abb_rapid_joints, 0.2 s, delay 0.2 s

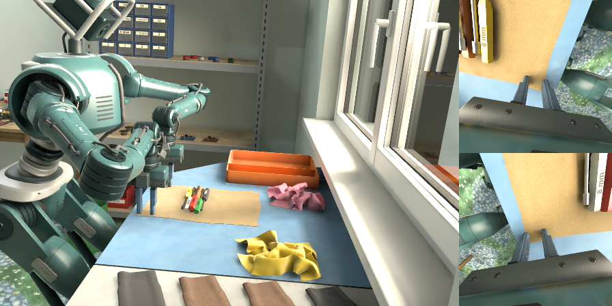R joints 68 46 -88 141 69 -92 4, 264 -136 754, 1 1 -100, 100 -1 1, 24. L joints 78 32 -97 135 73 -87 14, 266 79 754, 1 0 -100, -100 0 -1, 26. Torso joints 262. Base. Camera 541 -1229 1242, -6 96 -28, 100 7 6
T_ROB_R: MoveAbsJ [68.2,46.2,-87.9,140.6,69.5,-92.4,4.0], vmax, fine, tool0;
T_ROB_R: g_MoveTo 24.5;
T_ROB_L: MoveAbsJ [78.3,31.8,-97.2,134.7,73.0,-87.5,13.8], vmax, fine, tool0;
T_ROB_L: g_MoveTo 25.6;
Set_torso [262.4];
Set_base [0.0,0.0,0.0];

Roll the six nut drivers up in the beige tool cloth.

T_ROB_R: MoveAbsJ [68.3,45.8,-88.0,139.7,69.7,-92.5,3.6], vmax, fine, tool0;
T_ROB_R: g_MoveTo 13.4;
T_ROB_L: MoveAbsJ [78.3,31.9,-97.3,134.1,72.9,-87.4,13.1], vmax, fine, tool0;
T_ROB_L: g_MoveTo 15.0;
Set_base [-0.2,0.1,0.0];
